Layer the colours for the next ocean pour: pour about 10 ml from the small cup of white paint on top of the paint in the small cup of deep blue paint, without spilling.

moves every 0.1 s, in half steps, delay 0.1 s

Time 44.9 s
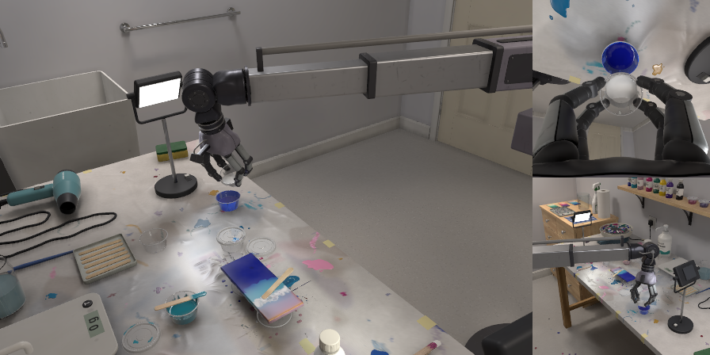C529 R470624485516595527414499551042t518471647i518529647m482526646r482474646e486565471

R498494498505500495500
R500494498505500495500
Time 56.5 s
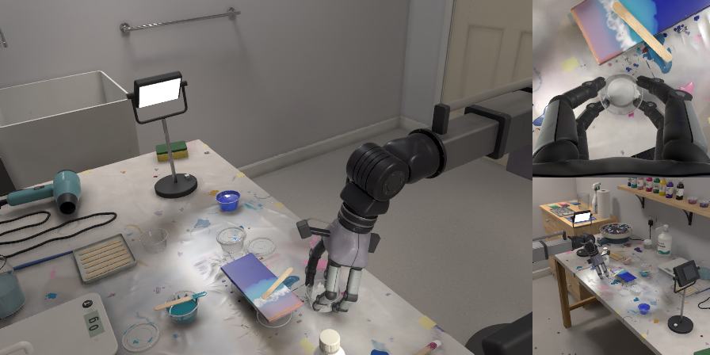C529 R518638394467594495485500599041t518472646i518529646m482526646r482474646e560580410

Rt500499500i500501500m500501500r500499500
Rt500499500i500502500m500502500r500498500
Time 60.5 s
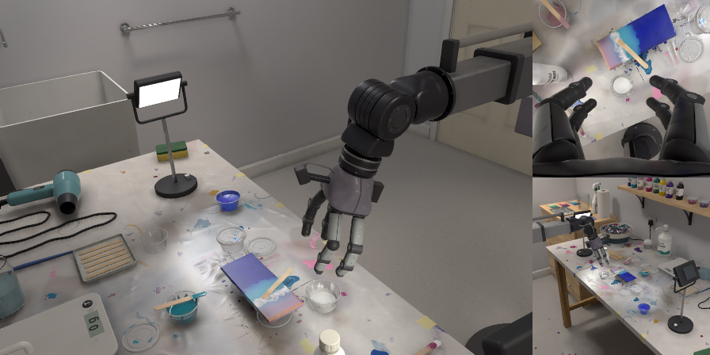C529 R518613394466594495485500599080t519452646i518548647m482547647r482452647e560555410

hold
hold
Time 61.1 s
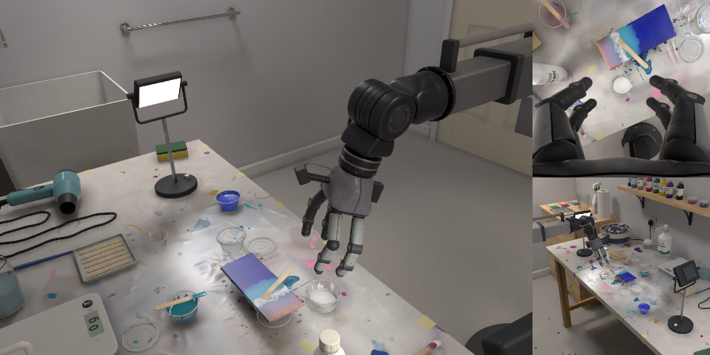C529 R518613394466594495485500599080t519452646i518548647m482547647r482452647e560555410

done
